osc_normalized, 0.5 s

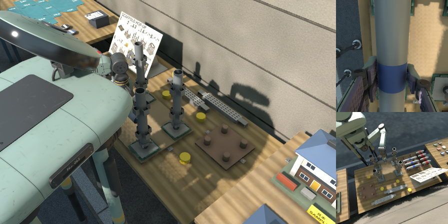R 511 146 859, 0 1 -100, 95 -31 -1, 41. Base. Camera -206 -552 1770, 61 39 -69, 54 -84 0

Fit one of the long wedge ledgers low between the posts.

[0.000, 0.000, -0.152, 0.000, 0.000, 0.000, 0.47, 0.000, 0.000, 0.000]
